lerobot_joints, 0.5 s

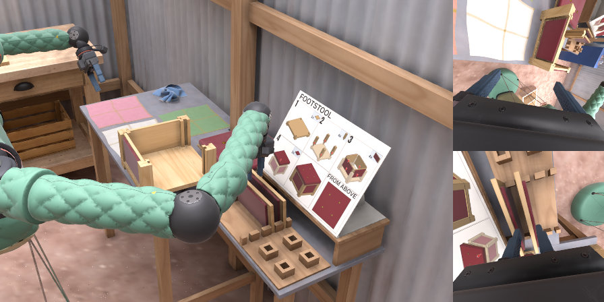R joints 99 52 -97 98 95 -89 136, 811 -313 180, 0 0 -100, -100 1 0, 31. L joints 85 94 -76 124 -54 70 -152, 550 437 251, 13 -64 -76, -1 -77 64, 110. Torso joints 592. Base. Camera 69 -1431 1103, 42 74 -53, 87 -49 1
{"right_j1.pos": 99.0, "right_j2.pos": 52.0, "right_j3.pos": -96.7, "right_j4.pos": 98.0, "right_j5.pos": 95.3, "right_j6.pos": -89.4, "right_j7.pos": 136.4, "right_grip.pos": 28, "left_j1.pos": 84.9, "left_j2.pos": 94.3, "left_j3.pos": -76.5, "left_j4.pos": 123.9, "left_j5.pos": -53.9, "left_j6.pos": 69.8, "left_j7.pos": -151.7, "left_grip.pos": 100, "t1.pos": 591.9, "forward.pos": 0.0, "left.pos": 0.0, "turn_left.pos": 0.0}

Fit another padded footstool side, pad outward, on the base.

{"right_j1.pos": 98.1, "right_j2.pos": 52.2, "right_j3.pos": -98.0, "right_j4.pos": 98.4, "right_j5.pos": 94.5, "right_j6.pos": -87.1, "right_j7.pos": 136.8, "right_grip.pos": 28, "left_j1.pos": 84.9, "left_j2.pos": 94.3, "left_j3.pos": -76.5, "left_j4.pos": 124.0, "left_j5.pos": -53.9, "left_j6.pos": 69.8, "left_j7.pos": -151.7, "left_grip.pos": 100, "t1.pos": 592.4, "forward.pos": 0.0, "left.pos": 0.0, "turn_left.pos": 0.0}
